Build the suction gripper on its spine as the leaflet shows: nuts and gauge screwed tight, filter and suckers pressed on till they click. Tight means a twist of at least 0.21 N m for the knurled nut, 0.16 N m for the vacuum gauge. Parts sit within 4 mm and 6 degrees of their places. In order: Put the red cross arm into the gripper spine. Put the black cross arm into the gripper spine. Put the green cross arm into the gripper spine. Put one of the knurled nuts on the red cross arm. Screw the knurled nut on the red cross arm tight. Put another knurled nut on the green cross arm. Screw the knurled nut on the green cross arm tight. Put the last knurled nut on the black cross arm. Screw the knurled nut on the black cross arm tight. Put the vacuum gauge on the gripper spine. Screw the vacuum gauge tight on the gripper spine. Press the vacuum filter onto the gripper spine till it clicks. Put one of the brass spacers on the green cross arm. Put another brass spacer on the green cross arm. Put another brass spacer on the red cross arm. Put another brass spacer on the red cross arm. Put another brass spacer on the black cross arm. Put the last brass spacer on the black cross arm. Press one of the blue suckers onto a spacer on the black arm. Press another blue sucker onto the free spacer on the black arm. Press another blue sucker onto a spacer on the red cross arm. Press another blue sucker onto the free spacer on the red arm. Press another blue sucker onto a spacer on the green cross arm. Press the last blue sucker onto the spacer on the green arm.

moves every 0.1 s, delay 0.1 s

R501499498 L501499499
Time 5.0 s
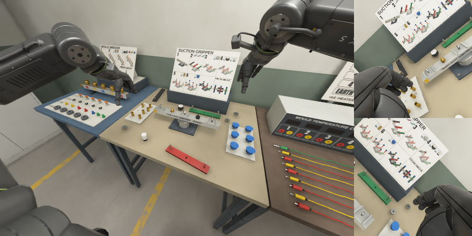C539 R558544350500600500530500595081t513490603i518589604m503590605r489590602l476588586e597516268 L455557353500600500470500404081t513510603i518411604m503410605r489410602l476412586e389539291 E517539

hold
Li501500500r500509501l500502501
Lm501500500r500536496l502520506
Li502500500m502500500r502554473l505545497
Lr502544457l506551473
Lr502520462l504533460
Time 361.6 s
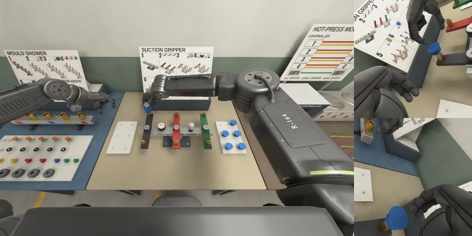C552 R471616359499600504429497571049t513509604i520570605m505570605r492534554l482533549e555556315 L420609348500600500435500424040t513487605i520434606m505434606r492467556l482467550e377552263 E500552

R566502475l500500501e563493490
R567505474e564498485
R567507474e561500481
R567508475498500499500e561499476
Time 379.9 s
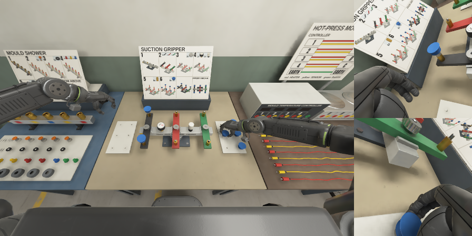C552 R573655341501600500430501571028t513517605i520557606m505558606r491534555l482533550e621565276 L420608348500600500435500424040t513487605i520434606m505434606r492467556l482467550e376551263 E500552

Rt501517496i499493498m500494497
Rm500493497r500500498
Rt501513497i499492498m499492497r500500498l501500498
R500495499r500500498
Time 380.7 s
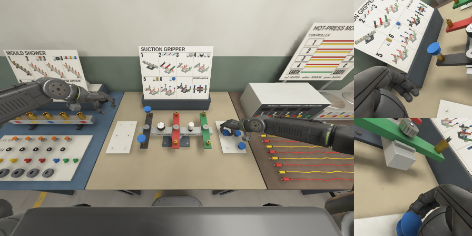C552 R573652341501600499430501571024t513521604i520557605m505558605r492534551l483533546e622564274 L420608348500600500435500424040t513487605i520434606m505434606r492467556l482467550e376551263 E500552

R482452504e502482499
R470451507r500501498l500501498e498484506
R460454510e492485516
R451461512e486486526
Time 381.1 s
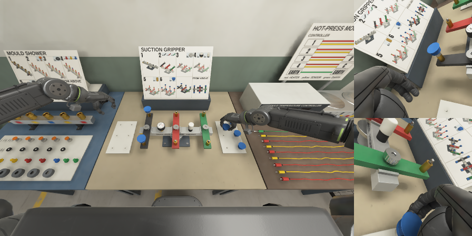C552 R568637343501600500430501571024t513521604i520557605m505558605r492534549l482533544e623558273 L420609348500600500435500424040t513487605i520434606m505434606r492467556l482467550e376551263 E500552

R445469514500499501500e479488534
R441475515r500501499l500501499e474490538
R439478515e469491540
R439480515e464492541
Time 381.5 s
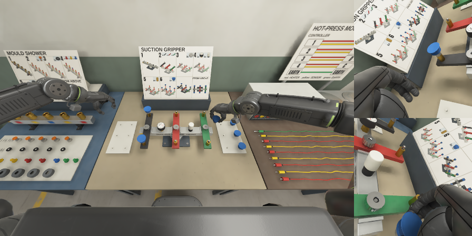C552 R551626347500600499429501571024t513521604i520557605m505558605r492535548l482534543e617554283 L420609348500600500435500424040t513487605i520434606m505434606r492467556l482467550e376551263 E500552

R439481515
R439481515
R438481516
R439483515
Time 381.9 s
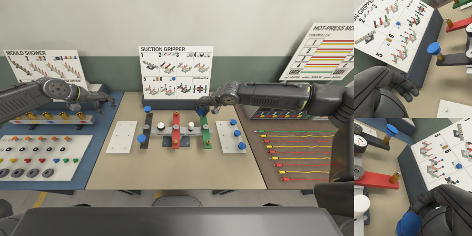C552 R531619353500600499429501571024t513521604i520557605m505558605r492536547l482535542e605551296 L420608348500600500435500424040t513487605i520434606m505434606r492467556l482467550e376551263 E500552

R440486515e452495530
R445492514e453498526
R453500512e457501521
R466507508
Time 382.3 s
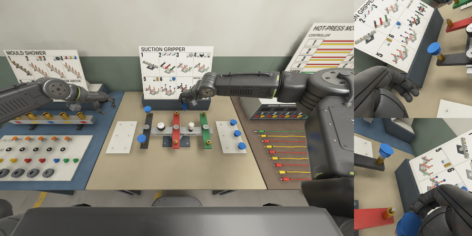C552 R511615359500600499429501571024t513521604i520557605m505558605r492536547l482535542e590550306 L420609348500600500435500424040t513487605i520434606m505434606r492467556l482467550e377551263 E500552

R480513504
R492513501
R499509500
R501504499501500501500
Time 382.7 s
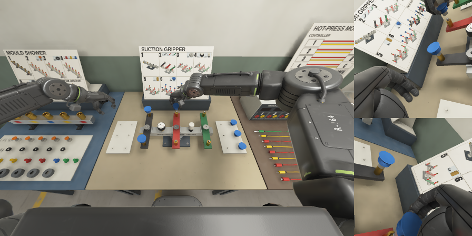C552 R502618361500600499429501571024t513521604i520557605m505558605r492536547l482535542e581552310 L420609347500600500435500424040t513487605i520434606m505434606r492467556l482467550e377551263 E500552

hold
hold
hold
hold
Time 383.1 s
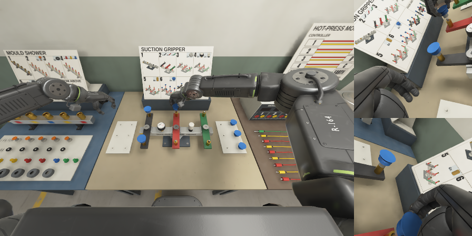C552 R501619361499600500429500571024t513521604i520557605m505558605r492536547l482535542e581553310 L420609348500600500435500424040t513487605i520434606m505434606r492467556l482467550e377551263 E500552

hold
R503499499
hold
hold
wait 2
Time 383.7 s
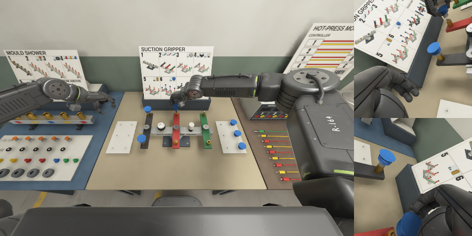C552 R502619361499600500429500571024t513521604i520557605m505558605r492536547l482535542e582553310 L420609348500600500435500424040t513487605i520434606m505434606r492467556l482467550e377551263 E500552

R501501498
R501503498501500500500
R500505497
R500506498501500501500
R501506498
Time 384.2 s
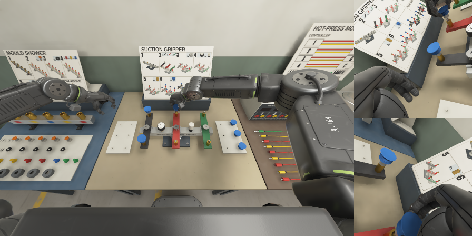C552 R502620361499600501429499571024t513521604i520557605m505558605r492536547l482535542e582553310 L420609348500600500435500424040t513487605i520434606m505434606r492467556l482467550e377551263 E500552

R501506499
R501507499
R501507499
R501507498
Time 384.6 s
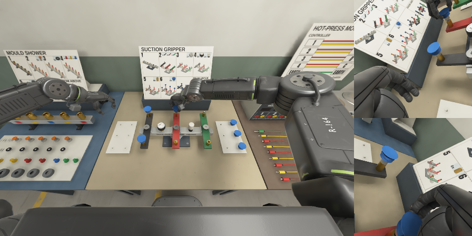C552 R502623361499600501429498571024t513521604i520557605m505558605r492536547l482535542e582555310 L420609348500600500435500424040t513487605i520434606m505434606r492467556l482467550e377551263 E500552

R501506498
R501506498
hold
hold
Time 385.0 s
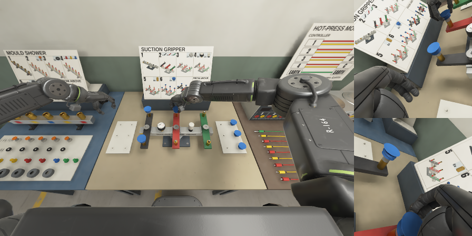C552 R502625361499600501429498571024t513521604i520557605m505558605r492536547l482535542e581556310 L420609348500600500435500424040t513487605i520434606m505434606r492467556l482467550e377551263 E500552

R501499499
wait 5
R501499498
R501498498
hold
hold
hold
hold
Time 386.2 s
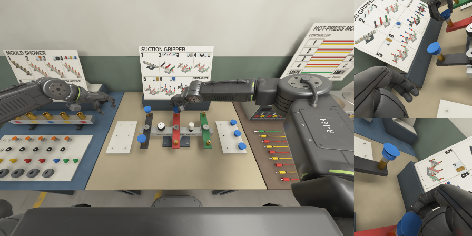C552 R502624361499600501429498571024t512520604i520557605m505558605r492536547l482535542e582556310 L420609347500600500435500424040t513487605i520434606m505434606r492467556l482467550e377551262 E500552

Rt500512497i499491498m501492498
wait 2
Rt500506499i499496499m500496499
R501499498t500501500i500501500m499500500
Rt500499500m499501500
Rt500499500i500502500m500502500
Rt500498500i500502500m500502500
Rt500497500i500503500m500503500
Rt500492500i500508500m500508500r500500502l500499502
R501498499t500498500i500503500m500502500r500499503l500498504
R501491499t500494500i500506500m500506500r500498504l500499503
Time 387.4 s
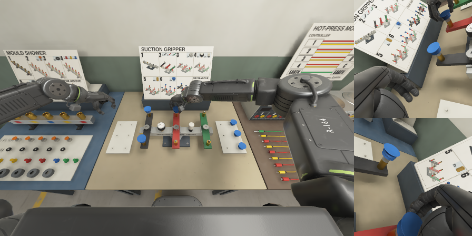C552 R502624361499600501429498571035t512515604i520562605m505563605r492536548l482535543e581556310 L420609348500600500435500424040t513487605i520434606m505434606r492467556l482467550e377551263 E500552

R502482498t500495500i500505500m500505500r500499505l501499505
R508473495i500505500r500500503
R517469491r500501503
R534476484r500500502
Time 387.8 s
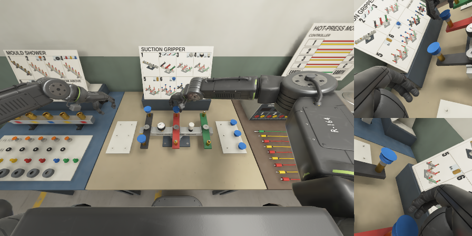C552 R502620361499600501429498571047t512509604i520569605m505569605r492534553l482533548e583554310 L420609347500600500435500424040t513487605i520434606m505434606r492467556l482467550e377551263 E500552

R548487478l500500501e542489478
R559501474
R563510472499500499500
R563516471
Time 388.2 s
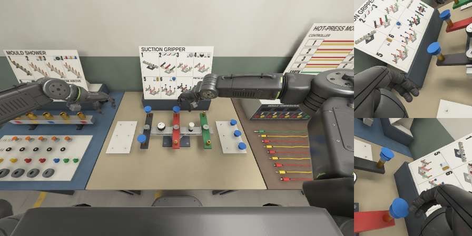C552 R515614355498600502429498571049t512508604i520570605m505570605r492534555l482533550e596550303 L420609348500600500435500424040t513487605i520434606m505434606r492467556l482467550e377551263 E500552

R562518471
R562519471e541506458
R563520471
R562519471
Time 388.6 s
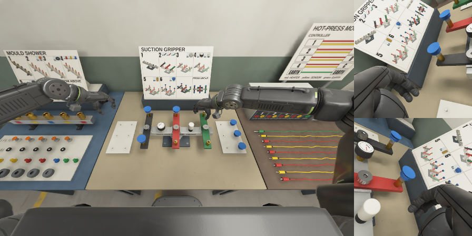C552 R535620346499600501429499571049t512508604i520570605m505570605r492534555l482533550e612552289 L420609348500600500435500424040t513487605i520434606m505434606r492467556l482467550e376551263 E500552

R562519471
R562520471499500499500
R562520471
R562520471
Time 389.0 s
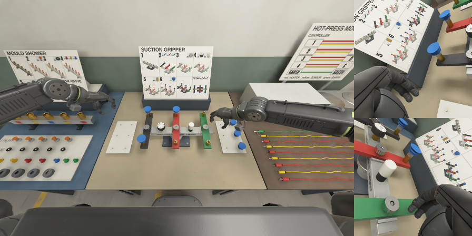C552 R556626337499600501429499571049t512508604i520570605m505570605r492534555l482533550e623555273 L420609348500600500435500424040t513487605i520434606m505434606r492467556l482467550e376552263 E500552

R561520471
R560522472
R556523474
R549525478
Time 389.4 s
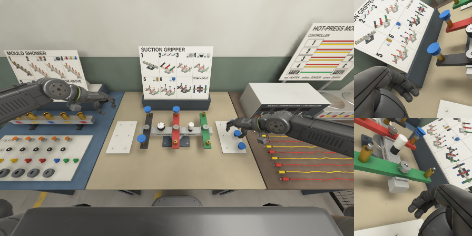C552 R576633327500600501429499571049t512508604i520570605m505570605r492534555l482533550e629557255 L420609348500600500435500424040t513487605i520434606m505434606r492467556l482467550e376552263 E500552

R539527482
R525526488
R514522493
R505514497500501499500
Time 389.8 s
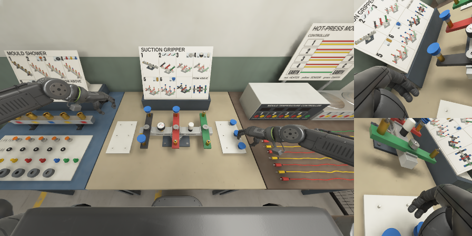C552 R590642321499600500429499571049t512508604i520570605m505570605r492534555l482533550e631559248 L420609348500600500435500424040t513487605i520434606m505434606r492467556l482467550e376552264 E500552

hold
hold
hold
hold
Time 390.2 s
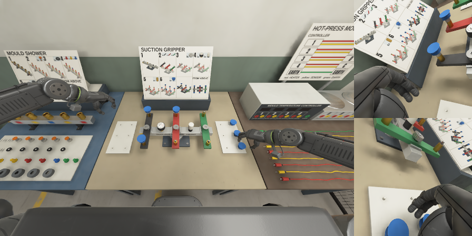C552 R592645320500600500430500571049t512508604i520570605m505570605r492534555l482533550e630559248 L420609348500600500435500424040t513487605i520434606m505434606r492467556l482467550e376551263 E500552

hold
hold
R499500500
hold
hold
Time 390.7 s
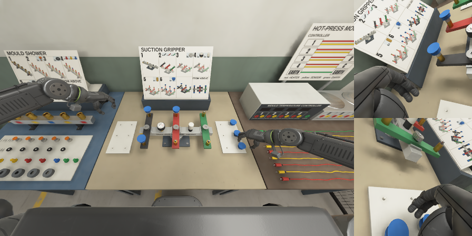C552 R591645321500600500430500571049t512508604i520570605m505570605r492534555l482533550e630559248 L420609348500600500435500424040t513487605i520434606m505434606r492467556l482467550e376551263 E500552

R499499499
hold
hold
hold
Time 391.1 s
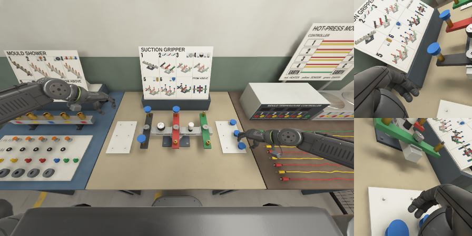C552 R591645321500600500430500571049t512508604i520570605m505570605r492534555l482533550e630559249 L420609348500600500435500424040t513487605i520434606m505434606r492467556l482467550e376551263 E500552

R500505500500499500500
R500511501
R500518501
R500522501t501503500i500497500m500497500
R500521500t501506500i500495500m500495500
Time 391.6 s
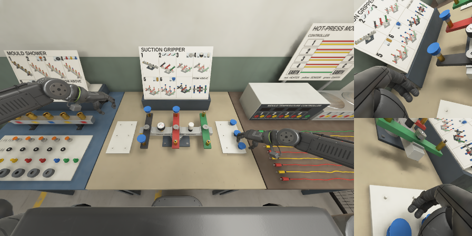C552 R591648321500600500429500571049t512508604i520570605m505570605r492534555l482533550e630560251 L420609348500600500435500424040t513487605i520434606m505434606r492467556l482467550e376551263 E500552

R500517499500500500500i500495500m500495500
R500510499t500505500i500495500m500495500
Rt500504500i500495500m500495500
Rt500504500i500495500m500495500
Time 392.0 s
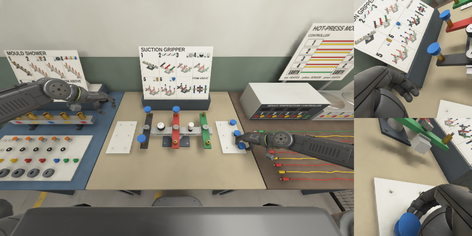C552 R591655321500600500429500571038t513514604i520564605m505565605r492534555l482533550e629562255 L420609348500600500435500424040t513487605i520434606m505434606r492467556l482467550e376552263 E500552

Rt500503500i500495500m501495500
Rt500504500i500495500m501495500
Ri500495500m500494500
Rt500499500i500499500m500494500
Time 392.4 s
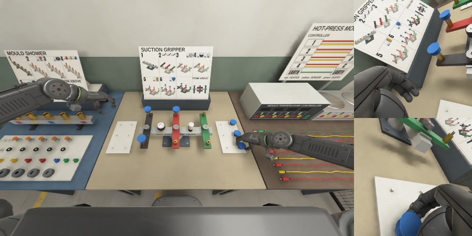C552 R591655321500600500429500571028t513518604i520558605m506559606r492534555l482533550e629562255 L420609348500600500435500424040t513487605i520434606m505434606r492467556l482467550e376552263 E500552

Rt500503500i500498500m500498499
Rt500510498i499496499m500497498r500500499l500500499
Rt501515497i499494498m500495497r500500497l500500498
Rt501513497l501500498
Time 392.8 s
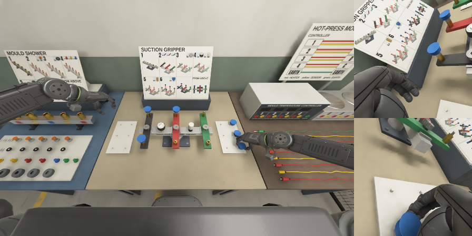C552 R591655321500600500429500571026t513518604i520557606m506557606r492534555l482533550e629562255 L420609348500600500435500424040t513487605i520434606m505434606r492467556l482467550e376552263 E500552

Rt501513497i499492498m499492497l501500498
R500495499r500500498l501500498
R500487499i499491498r500500498l500500498
R500475499t501513497r500500498l500500498
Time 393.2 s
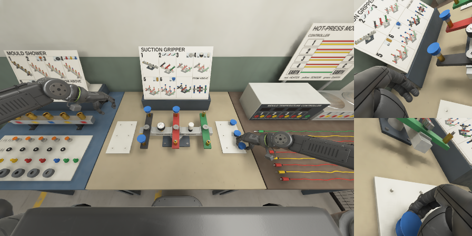C552 R591655321500600500429500571024t513520604i520557605m505557605r492534552l483533547e629562255 L420609348500600500435500424040t513487605i520434606m505434606r492467556l482467550e376552263 E500552

R500463498r500500498l500500498
R496452499t501514497r500500498
R491443498r500500498l500501498
R479440498
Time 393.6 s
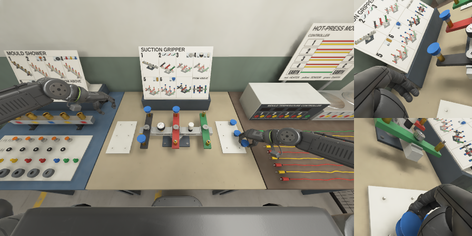C552 R591644321500600500429500571024t513520604i520557605m505557605r492534549l483533545e630559249 L420609348500600500435500424040t513487605i520434606m505434606r492467556l482467550e376552263 E500552

R465444497
R451454497r499501499l500501499
R441466496
R434476496
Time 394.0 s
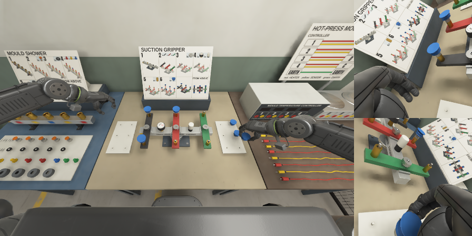C552 R581626321500600500429500571024t513520604i520557605m505557605r492534548l482534543e631557244 L420609348500600500435500424040t513487605i520434606m505434606r492467556l482467550e376552264 E500552

R430483495e493495543 Le501500501
R429487495r500501499l500501500e489494553
R429489495
R429490495
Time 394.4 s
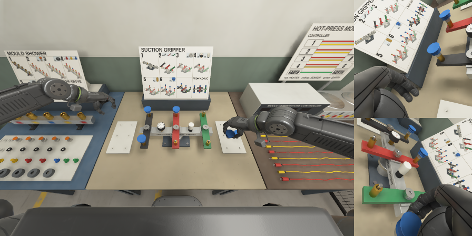C552 R559619320501600500429501571024t513520604i520557605m505557605r491535547l482535543e629556256 L420609348500600500435500424040t513487605i520434606m505434606r492467556l482467550e376552263 E500552

R429490494
R429490494
R429490494e457498566
R430491495
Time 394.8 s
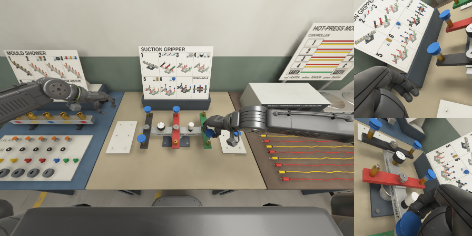C552 R535616319501600500429501571024t513520604i520557605m505557605r491536547l482535543e621555277 L420609348500600500435500424040t513487605i520434606m505434606r492467556l482467550e376552263 E500552

R431493495
R435498495
R444505495
R459512496e457511528
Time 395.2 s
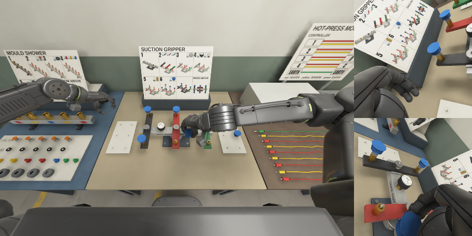C552 R512614317501600500429501571024t513520604i520557605m505557605r491536547l482535543e603555298 L420609348500600500435500424040t513487605i520434606m505434606r492467556l482467550e376552263 E500552

R476517497 Le501498502
R490516498
R498510498
hold
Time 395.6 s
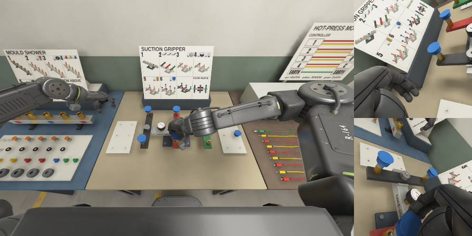C552 R501618317501600500429501571024t513520604i520557605m505557605r491536547l482535543e592558305 L420608348500600500435500424040t513487605i520434606m505434606r492467556l482467550e377551263 E500552

hold
hold
hold
hold
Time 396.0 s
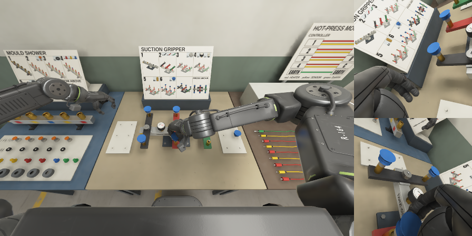C552 R501619317500600500429500571024t513520604i520557605m505557605r491536547l482535543e592560305 L420608348500600500435500424040t513487605i520434606m505434606r492467556l482467550e377551263 E500552

hold
R503499499
hold
hold
R501500499
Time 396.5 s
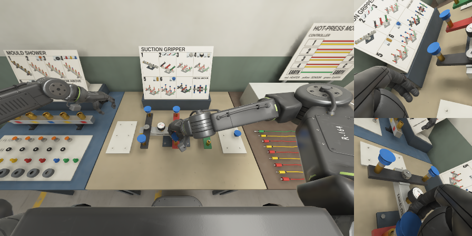C552 R501619317500600500429500571024t513520604i520557605m505557605r491536547l482535543e592559305 L420609348500600500435500424040t513487605i520434606m505434606r492467556l482467550e377551263 E500552

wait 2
R500501499
R500503498501500501500
R499505498
R500506498
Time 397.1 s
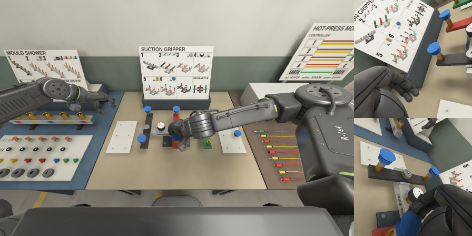C552 R501620317500600500429500571024t513520604i520557605m505557605r491536547l482535543e592560305 L420609348500600500435500424040t513487605i520434606m505434606r492467556l482467550e377551263 E500552

R500506499
R501506499
R501506499
R501507499
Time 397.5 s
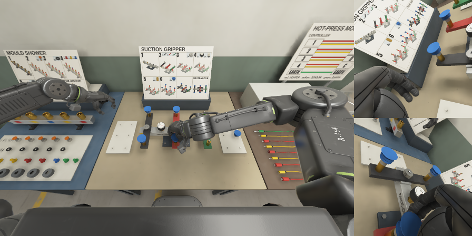C552 R501622317499600501429499571024t513520604i520557605m505557605r491536547l482535543e592562305 L420609348500600500435500424040t513487605i520434606m505434606r492467556l482467550e377551263 E500552

R501507499
R501507499
R501506498
hold
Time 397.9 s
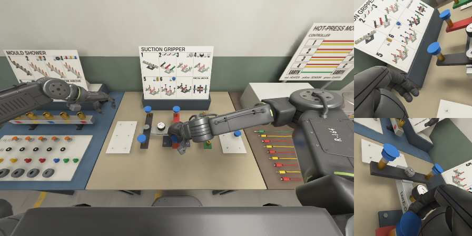C552 R501624317499600501429499571024t513520604i520556605m505556605r491536547l482535543e592564305 L420609348500600500435500424040t513487605i520434606m505434606r492467556l482467550e377551263 E500552

R501499499
R501499499
hold
hold
hold
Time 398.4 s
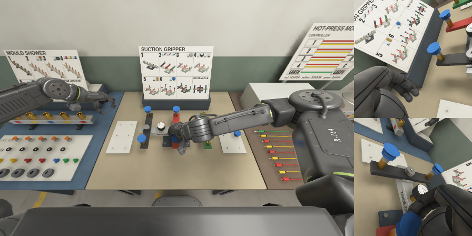C552 R501624317499600501429499571024t512520604i520556605m505556605r491536547l482535543e592564305 L420608348500600500435500424040t513487605i520434606m505434606r492467556l482467550e377551263 E500552

hold
R501498498
hold
R501497499
hold
Ri498491497m501493498
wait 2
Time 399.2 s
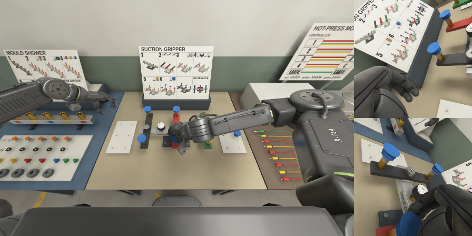C552 R501624317499600501429499571024t512520604i520556605m505557605r491536547l482535543e592564305 L420608348500600500435500424040t513487605i520434606m505434606r492467556l482467550e377551263 E500552

R501498498t501508498i499495499m500496499
R501499498t500501500i501500500m499500500
Rt500499500i500501500m499501500
Rt500499500i500502500m500502500
Rt500498500i500502500m500502500
Rt500497500i500503500m500503500
Rt500491500i500509500m500509500r500500502l500498502
R501498499t500498500i500503500m500503500r500499503l500499502
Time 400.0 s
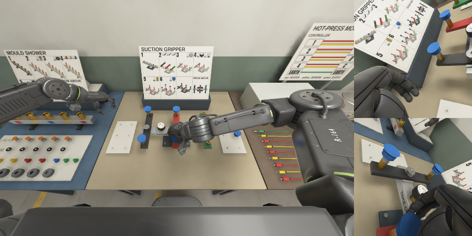C552 R501624316499600501429499571032t512516604i520560605m505561606r491536547l482535543e592564305 L420609348500600500435500424040t513487605i520434606m505434606r492467556l482467550e377551263 E500552

R501491499t500495500i500506500m500506500r500498506l501498504
R503483500t500496500i500505500m500505500
R511476504t500496500l501498503
R522475509i500503500r500500502
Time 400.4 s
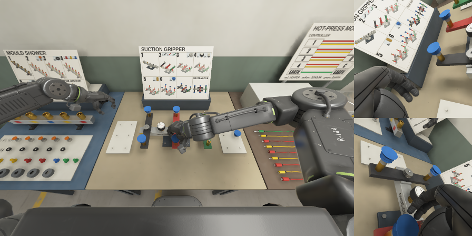C552 R501621317499600501429499571046t512509605i520568605m505568606r492534552l482533547e592562305 L420609348500600500435500424040t513487605i520434606m505434606r492467556l482467550e377551263 E500552

R538482517r500500502l500500501
R551493523l500500501e544484469
R559503528r500500502
R562509529l500500501
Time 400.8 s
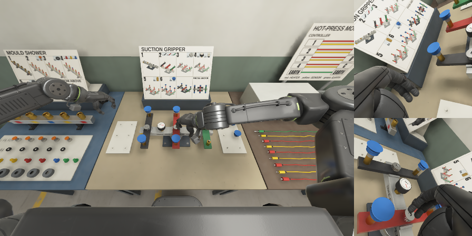C552 R513616323499600501429499571049t512508604i520570605m505570606r492534554l482532549e602557299 L420608348500600500435500424040t513487605i520434606m505434606r492467556l482467550e377551263 E500552

R563513530500501500500
R563514530
R563515530l500501501
R562515529e519496475
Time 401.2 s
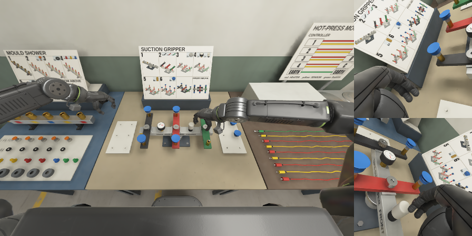C552 R534620333499600500430499571049t512508604i520570605m505570606r492534556l482532549e615555286 L420608348500600500435500424040t513487605i520434606m505434606r492467556l482467550e376551263 E500552

R562515530
R563514530
R563514530
R562514530
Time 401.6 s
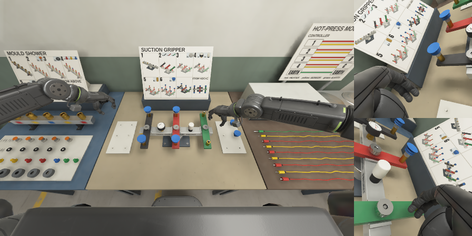C552 R554626343499600500430499571049t512508604i520570605m505570606r492534556l482533550e620555278 L420609348500600500435500424040t513487605i520434606m505434606r492467556l482467550e376551263 E500552

R562515529
R561516529
R560520528500500499500
R556524527
